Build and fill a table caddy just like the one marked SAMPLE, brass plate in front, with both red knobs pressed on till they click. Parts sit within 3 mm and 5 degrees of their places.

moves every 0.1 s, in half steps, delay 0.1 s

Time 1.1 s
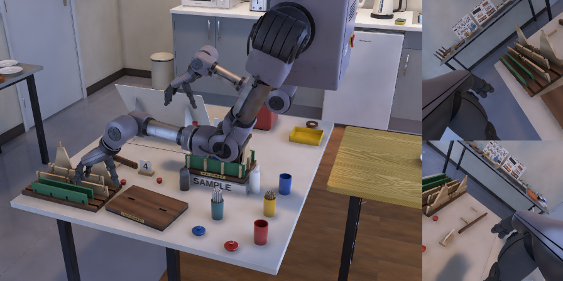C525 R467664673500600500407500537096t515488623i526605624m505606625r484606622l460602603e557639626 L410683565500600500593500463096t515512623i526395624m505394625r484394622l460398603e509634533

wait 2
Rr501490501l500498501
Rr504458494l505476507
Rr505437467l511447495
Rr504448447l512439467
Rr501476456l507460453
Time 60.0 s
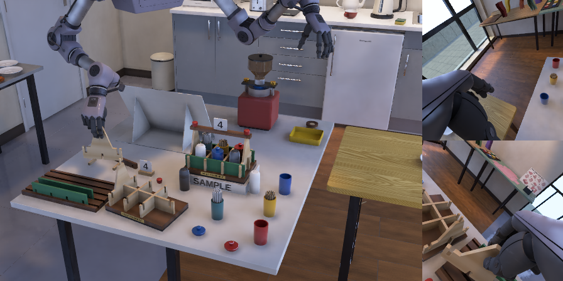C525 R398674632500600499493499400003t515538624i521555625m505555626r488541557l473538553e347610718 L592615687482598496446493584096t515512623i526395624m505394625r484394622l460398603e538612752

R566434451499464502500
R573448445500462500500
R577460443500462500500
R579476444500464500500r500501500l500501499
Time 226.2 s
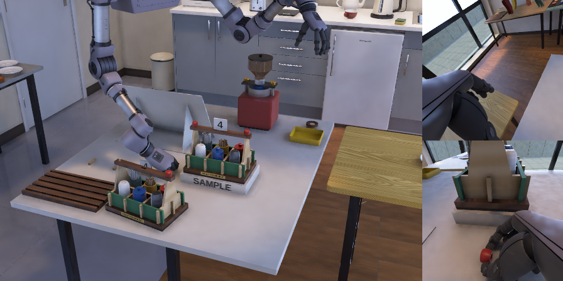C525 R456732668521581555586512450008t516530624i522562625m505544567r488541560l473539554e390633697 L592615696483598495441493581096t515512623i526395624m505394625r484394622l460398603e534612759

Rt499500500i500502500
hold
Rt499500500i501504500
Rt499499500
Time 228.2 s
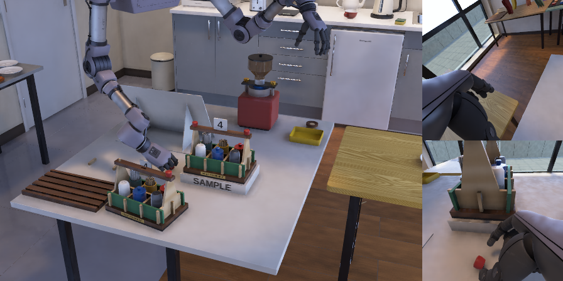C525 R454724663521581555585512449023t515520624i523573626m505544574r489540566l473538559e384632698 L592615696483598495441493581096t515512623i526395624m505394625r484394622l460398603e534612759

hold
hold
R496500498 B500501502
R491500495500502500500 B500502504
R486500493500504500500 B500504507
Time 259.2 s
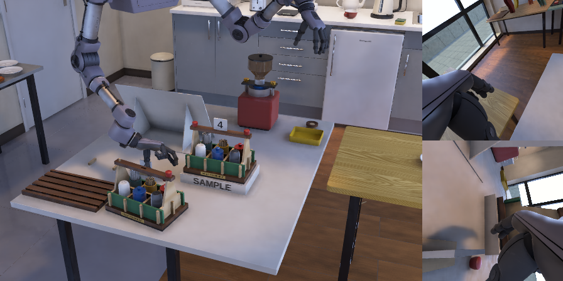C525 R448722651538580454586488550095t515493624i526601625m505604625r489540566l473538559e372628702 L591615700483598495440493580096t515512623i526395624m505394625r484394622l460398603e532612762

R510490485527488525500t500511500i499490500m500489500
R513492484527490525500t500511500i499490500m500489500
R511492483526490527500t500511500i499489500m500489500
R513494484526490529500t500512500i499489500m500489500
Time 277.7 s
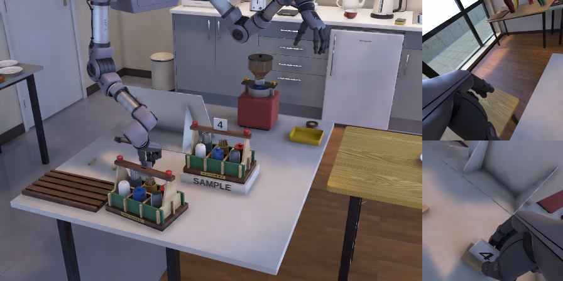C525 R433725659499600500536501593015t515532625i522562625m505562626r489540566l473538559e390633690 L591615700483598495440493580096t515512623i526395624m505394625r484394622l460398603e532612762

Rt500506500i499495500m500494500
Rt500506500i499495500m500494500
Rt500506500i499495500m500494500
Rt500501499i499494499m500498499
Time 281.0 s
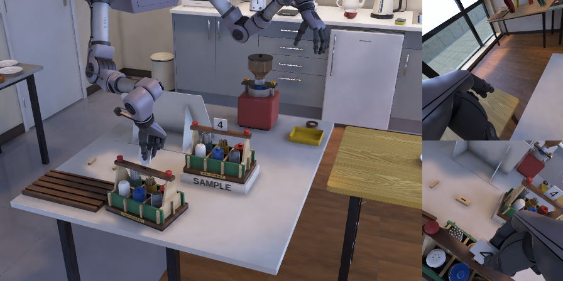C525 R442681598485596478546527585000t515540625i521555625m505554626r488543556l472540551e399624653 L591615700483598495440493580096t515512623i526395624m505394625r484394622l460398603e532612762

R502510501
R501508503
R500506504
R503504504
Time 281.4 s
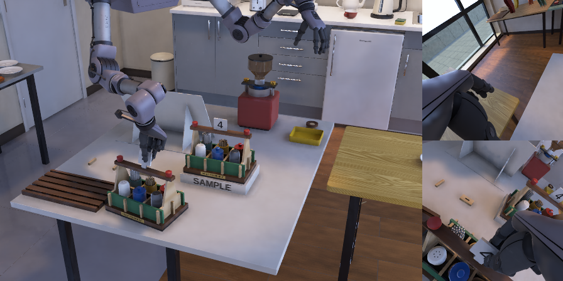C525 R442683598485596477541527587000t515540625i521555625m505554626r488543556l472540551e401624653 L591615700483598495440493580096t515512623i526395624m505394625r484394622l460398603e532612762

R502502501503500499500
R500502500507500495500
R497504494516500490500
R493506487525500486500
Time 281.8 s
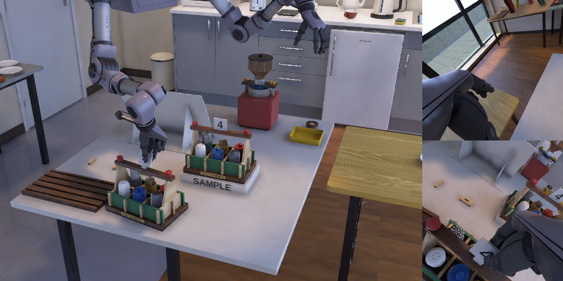C525 R443684599486597480542524588000t515540625i521555625m505554626r488543556l472540551e401624653 L591615700483598495440493580096t515512623i526395624m505394625r484394622l460398603e532612762

R490504484527500482500
R489508486526500484500
R492510489519500490500
R497508492511500492500
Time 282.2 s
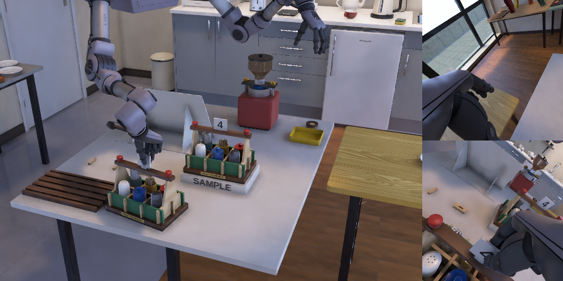C525 R441685597497600498543503590000t515540625i521555626m505554626r488543556l472540551e401618644 L591615700483598495440493580096t515512623i526395624m505394625r484394622l460398603e532612762

hold
hold
hold
Rt502516494i499491497m500492497
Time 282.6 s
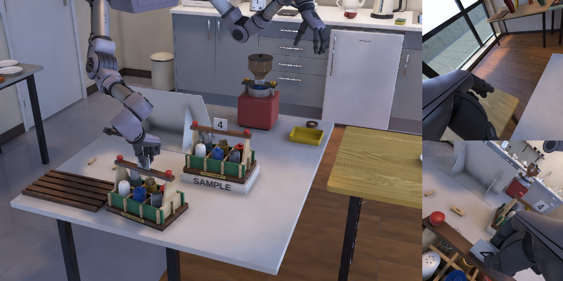C525 R441686596500600503543497590000t515540625i521555626m505554626r488543556l472540551e403616641 L591615700483598495440493580096t515512623i526395624m505394625r484394622l460398603e532612762

Rt501506498i500497499m500497499
Rt500499500i500501500m500501500
hold
Ri500501500
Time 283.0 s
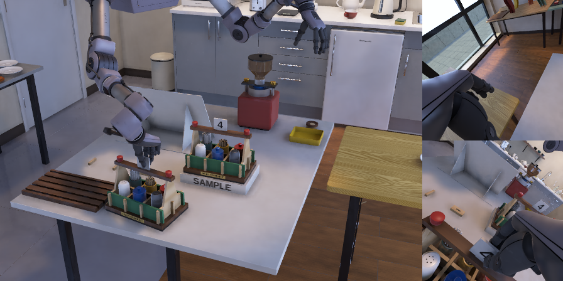C525 R441686596500600503543498590002t515539625i521556626m505555626r488543556l472540551e403616641 L591615700483598495440493580096t515512623i526395624m505394625r484394622l460398603e532612762

Rt500499500i500501500m500501500
Rt500497500i500503500m500503500
Rt500493499i501506499m500507499r500499503l500499502
Rt500493499r500498506l501498505
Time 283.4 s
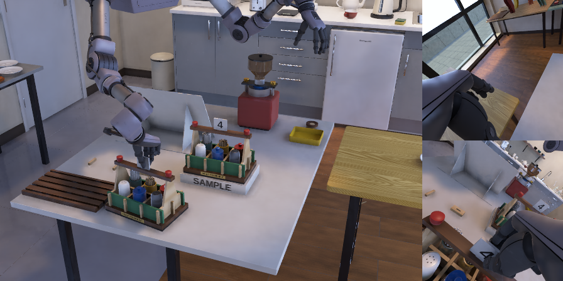C525 R441686596500600503543498590005t515537625i521558626m505556626r488543556l472540551e403617641 L591615700483598495440493580096t515512623i526395624m505394625r484394622l460398603e532612762

Rt500495500i500503500r500498508l501498506
Rt500498500l500498506
Rr500499504
R500496500l500500503
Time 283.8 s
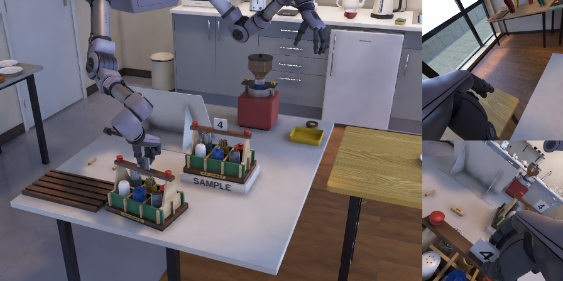C525 R441686596500600503543498590017t514531625i522563625m505563625r489540563l473538557e403617641 L591615700483598495440493580096t515512623i526395624m505394625r484394622l460398603e532612762

R500478500r500500502
R499454502t500498500i500502500m500502500l500500501
R497434505t500495500i501505500m500505500
R498426517t501492500i501508500m500508500
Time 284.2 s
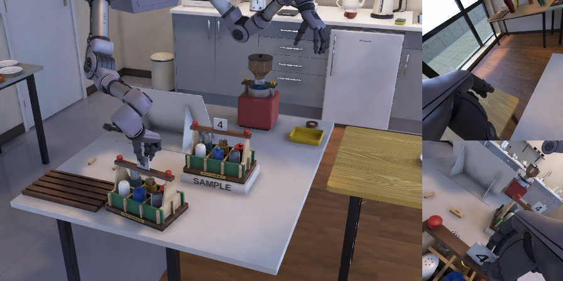C525 R441681596500600502543498590017t514531624i522563626m505563625r489540566l473538560e400617641 L591615700483598495440493580096t515512623i526395624m505394625r484394622l460398603e532612762

R496424543t501490500i501510500m500510500
R496426570t500489500i501511500m500511500
R494432582t500491500i501509500m500509500
R495440576
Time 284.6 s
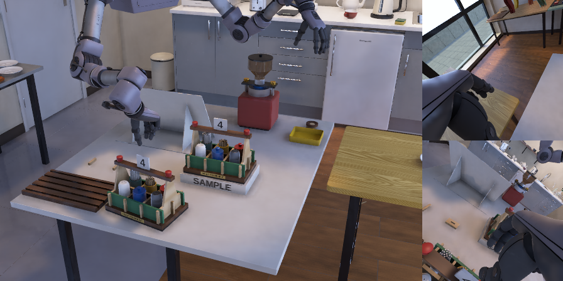C525 R440665604500600501543499590039t515520624i523574626m505574625r489540566l473538560e386618644 L591615700482598495440493580096t515512623i526395624m505394625r484394622l460398603e532612762

R496452561504500500500
R496466543
R499482520
hold
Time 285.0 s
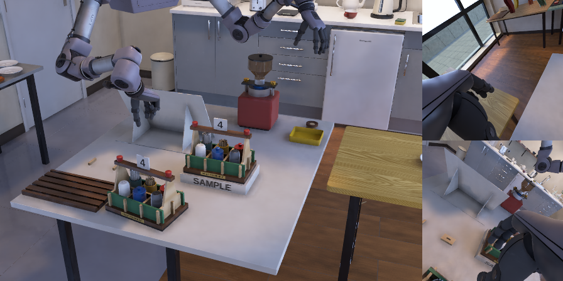C525 R439654618500600502543498590049t515515624i523579625m505579625r489540566l473538560e374616647 L591615700483598495440493580096t515512623i526395624m505394625r484394622l460398603e532612762

hold
hold
R499500502
hold
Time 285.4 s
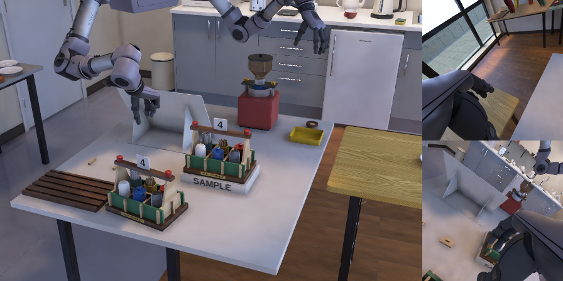C525 R439653618500600503543497590050t515515624i523579625m505579625r489540566l473538560e374616647 L591615700483598495440493580096t515512623i526395624m505394625r484394622l460398603e532612762

hold
hold
hold
hold
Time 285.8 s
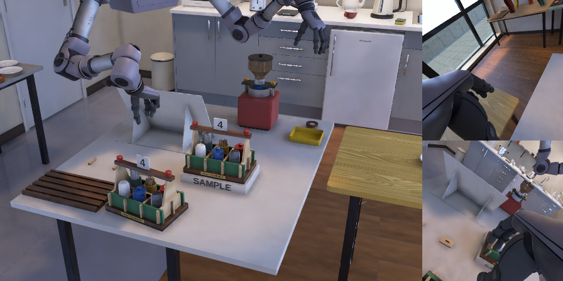C525 R439653618500600503543497590050t515515624i523579625m505579625r489540566l473538560e374616647 L591615700483598495440493580096t515512623i526395624m505394625r484394622l460398603e532612762

hold
hold
hold
hold
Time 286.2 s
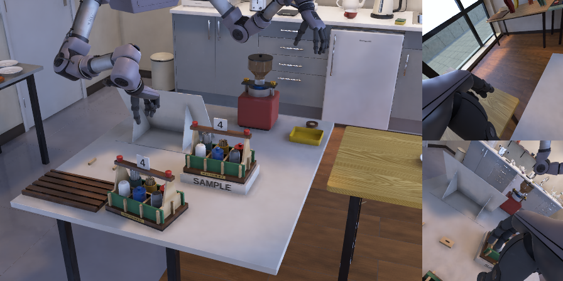C525 R439653618500600503543497590050t515515624i523579625m505579625r489540566l473538560e374616647 L591615700483598495440493580096t515512623i526395624m505394625r484394622l460398603e532612762

done
